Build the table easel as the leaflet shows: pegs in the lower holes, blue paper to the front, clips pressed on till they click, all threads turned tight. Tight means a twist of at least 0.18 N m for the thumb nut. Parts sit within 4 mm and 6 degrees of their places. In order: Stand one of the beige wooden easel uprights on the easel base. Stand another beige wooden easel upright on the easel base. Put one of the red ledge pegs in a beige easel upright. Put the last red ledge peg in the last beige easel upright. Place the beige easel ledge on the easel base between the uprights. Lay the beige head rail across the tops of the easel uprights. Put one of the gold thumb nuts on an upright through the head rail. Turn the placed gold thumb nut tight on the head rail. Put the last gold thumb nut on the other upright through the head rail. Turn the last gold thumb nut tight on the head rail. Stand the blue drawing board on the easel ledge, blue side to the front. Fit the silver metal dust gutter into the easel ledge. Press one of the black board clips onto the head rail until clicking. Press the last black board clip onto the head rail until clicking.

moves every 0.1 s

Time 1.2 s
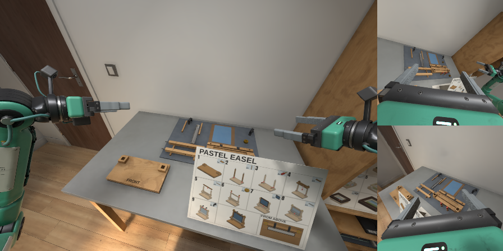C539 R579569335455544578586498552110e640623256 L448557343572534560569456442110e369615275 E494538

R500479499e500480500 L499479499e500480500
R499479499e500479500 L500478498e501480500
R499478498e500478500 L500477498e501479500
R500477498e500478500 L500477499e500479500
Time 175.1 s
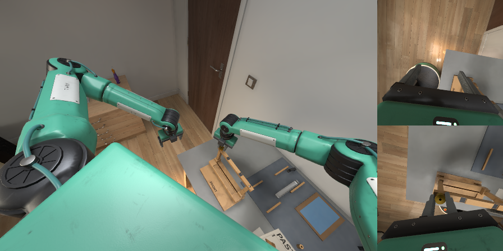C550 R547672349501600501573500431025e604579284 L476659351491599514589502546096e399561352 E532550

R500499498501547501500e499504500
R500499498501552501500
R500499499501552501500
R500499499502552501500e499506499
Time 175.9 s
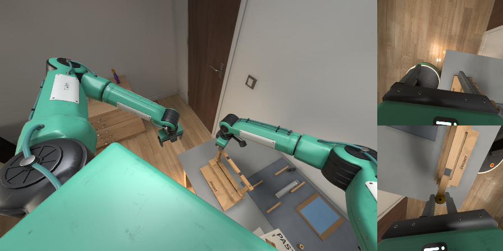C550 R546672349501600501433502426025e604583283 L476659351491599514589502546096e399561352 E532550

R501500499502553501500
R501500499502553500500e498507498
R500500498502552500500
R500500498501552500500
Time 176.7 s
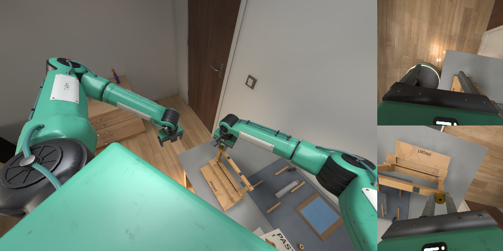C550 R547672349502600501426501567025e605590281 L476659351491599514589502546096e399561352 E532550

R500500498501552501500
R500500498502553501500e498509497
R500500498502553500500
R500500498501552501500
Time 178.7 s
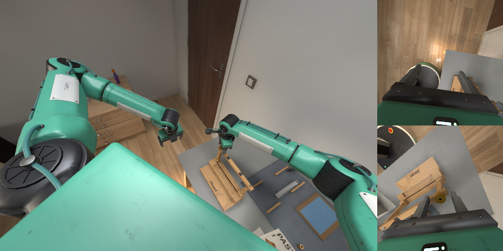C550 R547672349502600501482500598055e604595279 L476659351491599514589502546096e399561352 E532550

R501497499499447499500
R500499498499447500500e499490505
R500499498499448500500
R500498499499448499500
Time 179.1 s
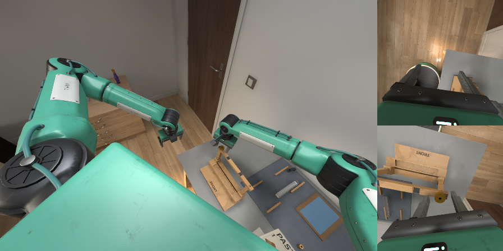C550 R547672349502600501418500557055e605590280 L476659351491599514589502546096e399561352 E532550

R500498499499448499500e498492505
R501499499499448499500
R501499499498447499500e498491504
R500499498498447499500
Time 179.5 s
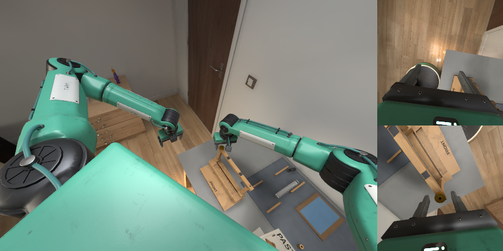C550 R547672349502600501402502481055e605586282 L476659351491599514589502546096e399561352 E532550

R500498499499448500500
R500499498499448500500e498494503
R501499498499448499500
R501499499499447499500
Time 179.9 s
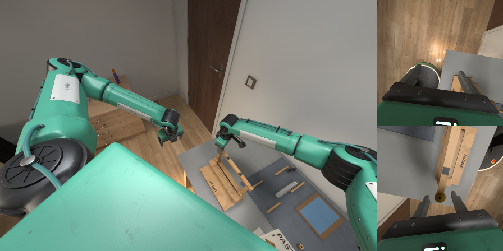C550 R546672349501600502443502418055e605584283 L476659351491599514589502546096e399561352 E532550

R501499499499447499500e498494503
R500499499499448499500
R500499498499448499500
R500499498498448500500e497496503
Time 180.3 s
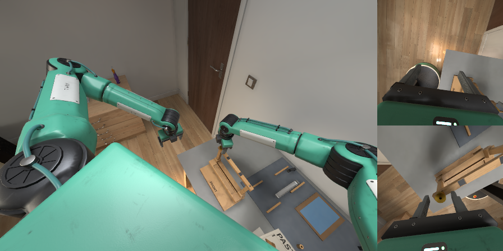C550 R547672349501600501518501402055e604581284 L476659351491599514589502546096e399561352 E532550

R501499498498448500500
R500499499499447499500
R500500498499451499500e497496502
R500500498500470500500
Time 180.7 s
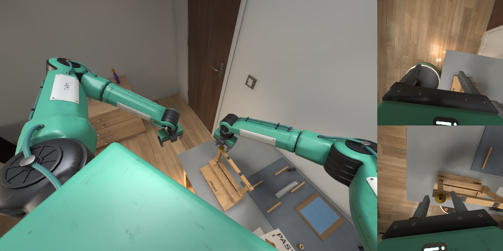C550 R547672349501600501579499439055e604579285 L476659351491599514589502546096e399561352 E532550

R501499499500489500500
hold
hold
R500499498500500500467
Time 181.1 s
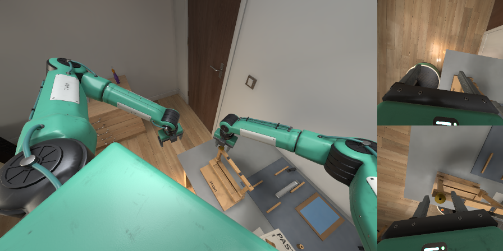C550 R547672349501600501581499442055e604579285 L476659351491599514589502546096e399561352 E532550

hold
hold
hold
R500499499501504500500
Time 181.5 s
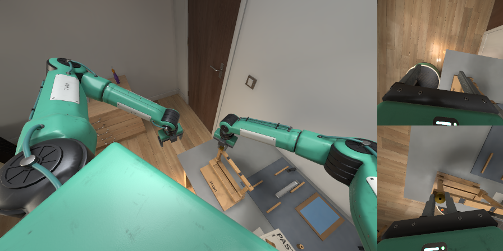C550 R547672349501600501581499442025e604579285 L476659351491599514589502546096e399561352 E532550

R500499499501522501500
R500499498501540501497e499503500
R500499498501549500500
R500499499501551500500
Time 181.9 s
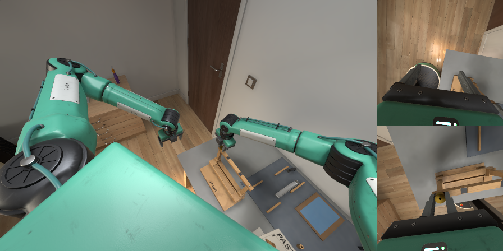C550 R546672349501600500535500406025e604580285 L476659351491599514589502546096e399561352 E532550

R500499499502551500497
R501499498502550501500e500505499
R501499498502551501500
R501499499502551500500
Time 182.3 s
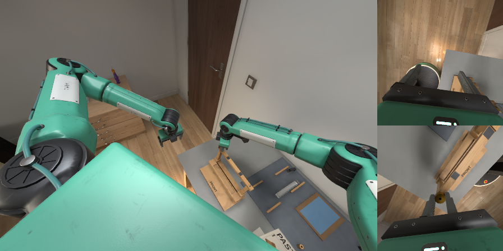C550 R547672349501600501461501408025e604582284 L476659351491599514589502546096e399561352 E532550

R500500499502551500500e498506499
R500500499502551500500
R500500499502551500500
R501500498501550500500e499507498
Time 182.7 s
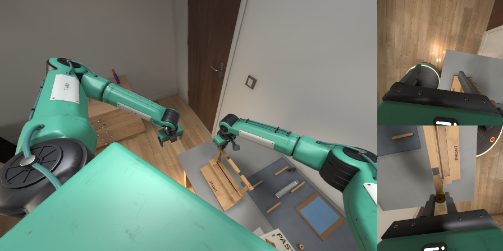C550 R546672349502600500408502461025e604585283 L476659351491599514589502546096e399561352 E532550

R501500498501551501500
R501500498502551500500
R500500498502551500500e499506498
R500500498501551500500
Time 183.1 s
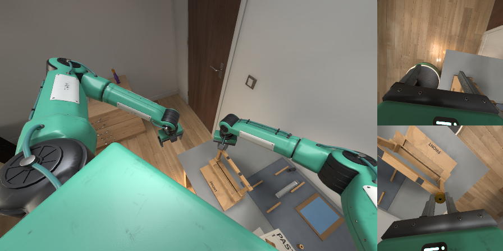C550 R547672349501600500406501534026e605588282 L476659351491599514589502546096e399561352 E532550

R500500499501551500500
R500500499501551500500
R501500498501552500500e498508498
R501500498501552500494
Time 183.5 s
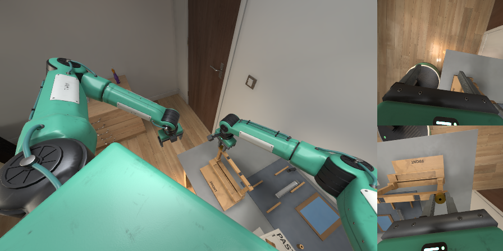C550 R547672349501600500456500590026e604591280 L476659351491599514589502546096e399561352 E532550

R500500498501551500500
R501500498501551500500e497509497
R501500497501552500500
R501500497501548500500
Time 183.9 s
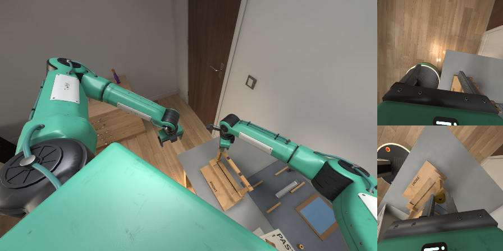C550 R547673349501600500529500596026e604596278 L476659351491599514589502546096e399561352 E532550

R501499497501530500500
hold
R500499498500503500500
hold
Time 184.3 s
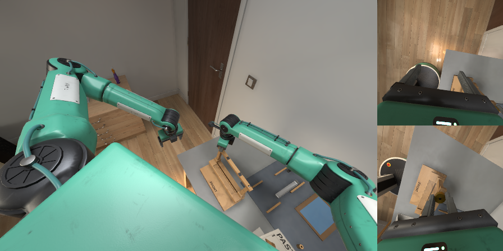C550 R547673349501600501546499589026e604598277 L476659351491599514589502546096e399561352 E532550

hold
R500499498500500500527
hold
hold
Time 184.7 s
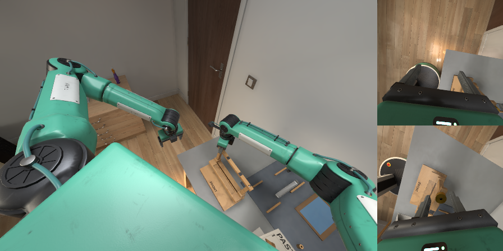C550 R547673349501600500545499589053e604598277 L476659351491599514589502546096e399561352 E532550

hold
hold
R500496498
R500492498
R500486499e502491504
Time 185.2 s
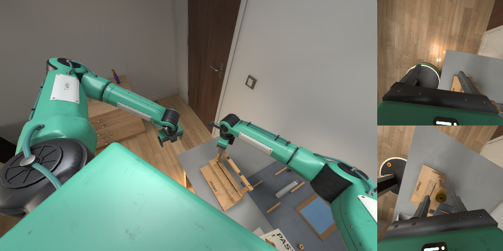C550 R546671349501600500546499589053e604597277 L476659351491599514589502546096e399561352 E532550

R501482499
R507481498500498500500
R515483498500495501500
R526490498500490501500
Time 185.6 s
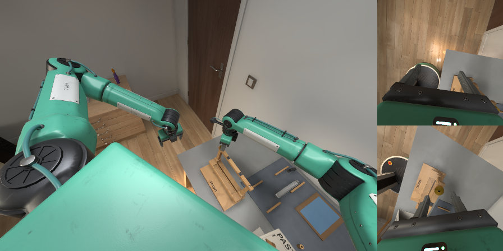C550 R550664349500600501543499590053e608593277 L476659351491599514589502546096e399561352 E532550

R535499497500486501500
R541508494500484502500
R544515492500483502500e521500483
R544519489500482501500e520500482
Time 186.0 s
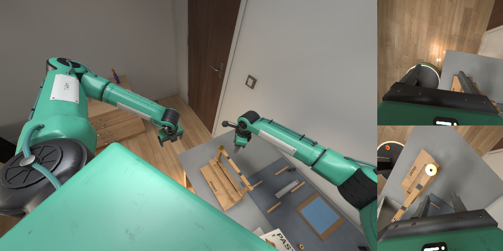C550 R566667347498600500521500598053e617592270 L476659351491599514589502546096e399561352 E532550

R543520486500482501500e519503480
R542522483500482501500e518507478
R542524480501482501500e518506477
R541525477501482501500e518505477
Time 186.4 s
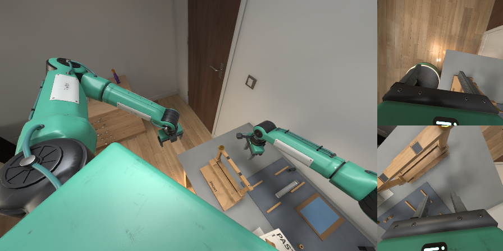C550 R582675342497600500497500600053e626594260 L476659351491599514589502546096e399561352 E532550

R540525476501482501500e517505475
R539525473501482500500e515506475
R537523470501482500500e515505475
R535522468501482500500e515504474
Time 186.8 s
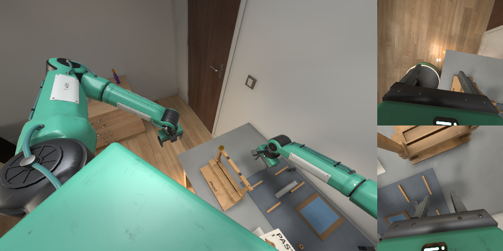C550 R601688330496600501467498594053e634596249 L476659351491599514589502546096e399561352 E532550

R535522466501482500500e514504473
R533521464500482500500e513503472
R532520462500482500500e512502472
R530518460501482500500e512501471
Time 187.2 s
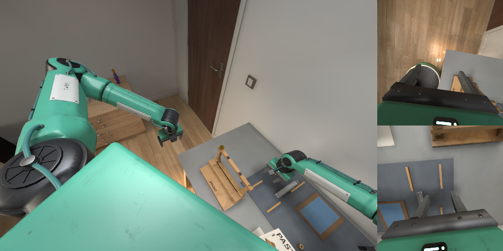C550 R615697315495600500442497582053e640596236 L476659351491599514589502546096e399561352 E532550

R529517457501482500500e512499469
R527515456501482500500e512497468
R525513455501483500500
R523512454500483500500
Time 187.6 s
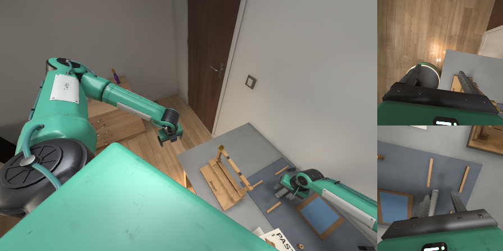C550 R627704297495600501423496564053e646595221 L476659351491599514589502546096e399561352 E532550

R522510452500483499500
R520509452501483499500
R518508450501483500500e507491468
R517507450500483500500e506489470
